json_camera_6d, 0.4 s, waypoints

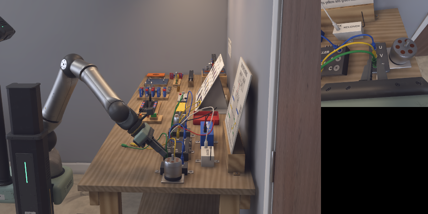R 10 168 1668, 73 68 12, -9 27 -96, 10. Base. Camera 670, -2 -97 -26
{"arm": {"position": [0.010, 0.168, 1.668], "rotation": [0.682, -0.686, -0.254, -0.087, 0.269, -0.959], "gripper": 0.010}, "base": [0.000, 0.000, 0.000]}

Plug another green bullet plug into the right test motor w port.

{"arm": {"position": [0.011, 0.171, 1.669], "rotation": [0.682, -0.688, -0.248, -0.087, 0.261, -0.962], "gripper": 0.000}, "base": [0.000, 0.000, 0.000]}
